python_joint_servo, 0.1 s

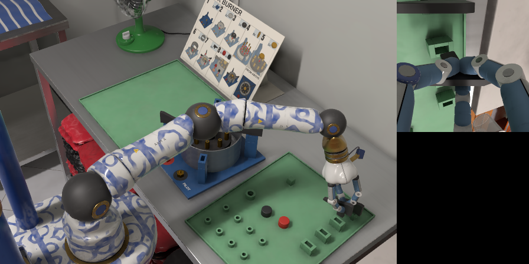R joints -9 81 -80 52 60 71 77, 670 -272 104, 4 -40 -91, -44 -83 35, 5, tips 0 -11 144, 6 -1 144, -13 7 147. Torso joints 582. Base. Camera -149 -734 1175, 42 59 -69, 82 -58 0
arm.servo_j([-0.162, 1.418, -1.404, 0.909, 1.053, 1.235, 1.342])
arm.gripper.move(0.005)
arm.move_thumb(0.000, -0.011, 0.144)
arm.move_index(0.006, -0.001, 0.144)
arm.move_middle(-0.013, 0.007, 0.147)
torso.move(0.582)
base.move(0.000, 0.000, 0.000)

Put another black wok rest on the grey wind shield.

arm.servo_j([-0.186, 1.369, -1.407, 0.929, 1.028, 1.263, 1.301])
arm.gripper.move(0.000)
arm.move_thumb(0.000, -0.002, 0.139)
arm.move_index(-0.008, -0.003, 0.136)
arm.move_middle(0.007, -0.005, 0.134)
